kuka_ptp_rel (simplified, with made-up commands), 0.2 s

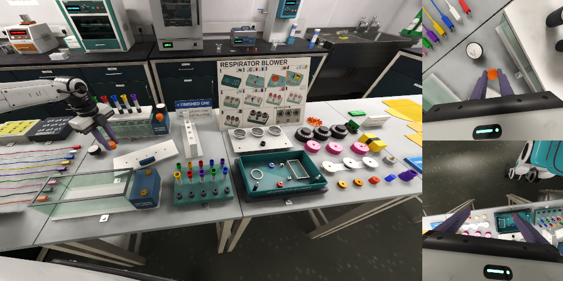R joints 165 69 -128 106 -57 115 -144, 320 -380 367, 0 0 -100, 0 100 0, 128. L joints 100 58 -121 64 -75 73 82, 514 506 44, 0 0 -100, 98 -17 0, 29. Torso joints 394. Base. Head 9 46. Camera 150 13 514, 69 11 -72, 16 -99 0

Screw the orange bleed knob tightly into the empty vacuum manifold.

R: PTP_REL {A1 -0.06, A2 -0.09, A3 -0.01, A4 -0.06, A5 0.02, A6 -0.05, A7 -0.02}
L: PTP_REL {A1 6.40, A2 4.26, A3 0.00, A4 11.22, A5 -3.26, A6 3.86, A7 9.09}
L: GRIP(24.6)
